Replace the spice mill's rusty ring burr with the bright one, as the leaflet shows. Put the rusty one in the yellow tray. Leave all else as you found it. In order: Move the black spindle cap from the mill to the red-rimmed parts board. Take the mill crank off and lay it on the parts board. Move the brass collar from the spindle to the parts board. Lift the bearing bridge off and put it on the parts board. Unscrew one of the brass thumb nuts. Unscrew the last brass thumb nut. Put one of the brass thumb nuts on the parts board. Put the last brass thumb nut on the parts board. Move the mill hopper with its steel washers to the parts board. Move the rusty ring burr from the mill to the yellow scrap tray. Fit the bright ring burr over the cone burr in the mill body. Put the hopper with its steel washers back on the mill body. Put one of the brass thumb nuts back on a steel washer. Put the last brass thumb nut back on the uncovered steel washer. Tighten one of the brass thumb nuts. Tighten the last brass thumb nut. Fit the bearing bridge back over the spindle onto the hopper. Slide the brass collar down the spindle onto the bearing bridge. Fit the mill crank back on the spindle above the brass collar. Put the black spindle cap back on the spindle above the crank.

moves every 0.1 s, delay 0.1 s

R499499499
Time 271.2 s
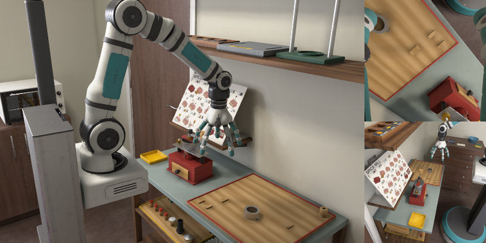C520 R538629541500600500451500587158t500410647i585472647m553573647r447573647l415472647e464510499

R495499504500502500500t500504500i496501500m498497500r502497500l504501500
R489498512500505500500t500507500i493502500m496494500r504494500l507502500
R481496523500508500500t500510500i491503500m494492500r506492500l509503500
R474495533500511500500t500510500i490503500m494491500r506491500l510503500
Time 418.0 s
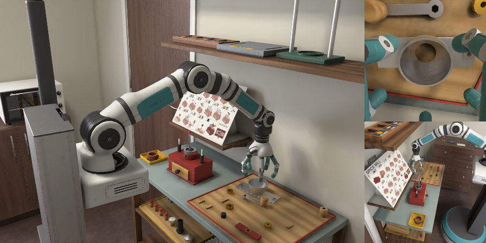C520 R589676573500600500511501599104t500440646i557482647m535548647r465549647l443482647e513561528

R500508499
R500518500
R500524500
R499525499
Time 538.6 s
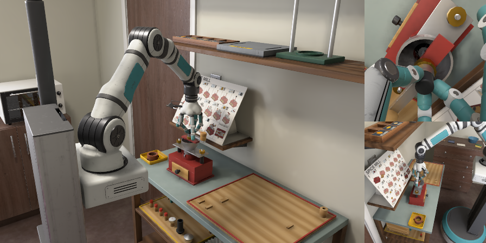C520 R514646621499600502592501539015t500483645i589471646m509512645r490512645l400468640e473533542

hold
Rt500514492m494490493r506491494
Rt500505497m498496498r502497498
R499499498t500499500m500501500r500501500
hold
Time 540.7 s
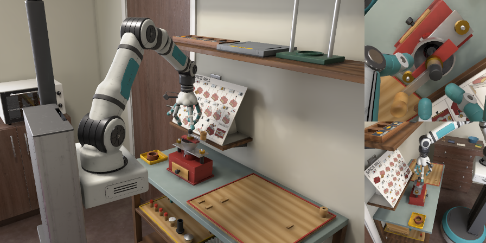C520 R508632616499600502584500554056t500463647i610465632m521529646r479529646l389464631e468525534

R480484482499483500500t500489500m507510500r493510500l498500498
R479484482499483500500t500488500m507510500r493510500
R479484482500483500500t500488500i502499498m507510500r493510500l498500498
R480484482500484500500t500488500m508510500r493510500l497499497
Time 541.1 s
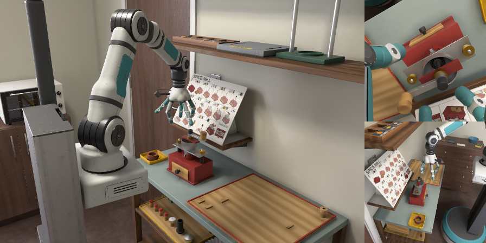C520 R499625609499600501567500574084t500450647i612463630m529540646r471540646l389464631e462518526

R480484482499484499500t500489500i501500499m508510500r493510500
R479484482499483499500t500489500m508510500r493510500
R479484482500484500500t500489500m507510500r493510500l498499498
R482486484500486500500t500489500m507510500r493510500
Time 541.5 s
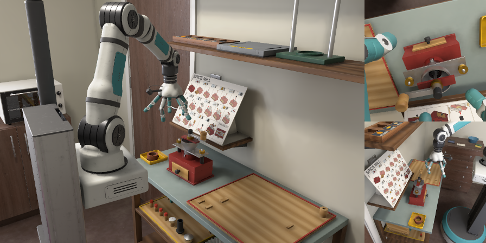C520 R489618600500600501543499590116t500434647i612464630m539553647r462553646l388464630e454512514

R486488487499488500500t500488500m507510500r493510500
R492493492t500488500m507509500r493510500l500500499
Rt500488500m507509500r493509500
Rt500489500m507509500r493509500
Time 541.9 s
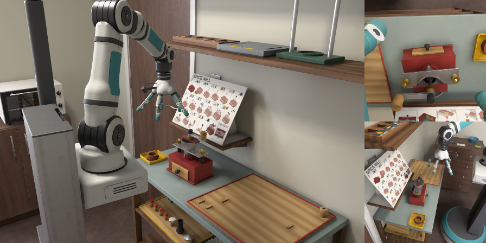C520 R485615597501600500534500594141t500421647i611464631m546563647r454563647l388464630e452510510

Rt500491500m506508500r494508500l497499497
R500499498500499500500l496499496
Rl496499496
Rl496499496
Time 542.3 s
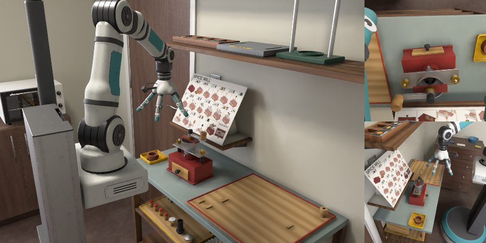C520 R485615597500600500533500594158t500410647i611464631m553573647r447573646l390464631e452510510

hold
hold
hold
hold
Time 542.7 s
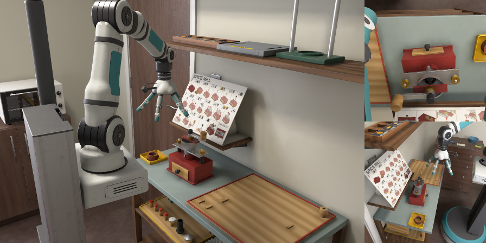C520 R485615597500600500533500594158t500410647i611464631m553573647r447573647l389464631e452510510

hold
hold
hold
hold
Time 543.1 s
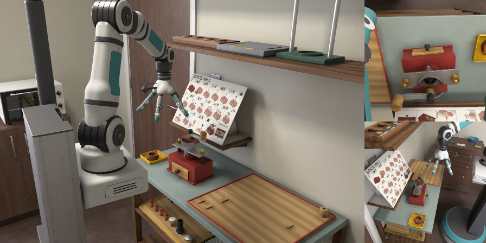C520 R485615597500600500533500594158t500410647i611464631m553573647r447573647l389464631e452510510

done
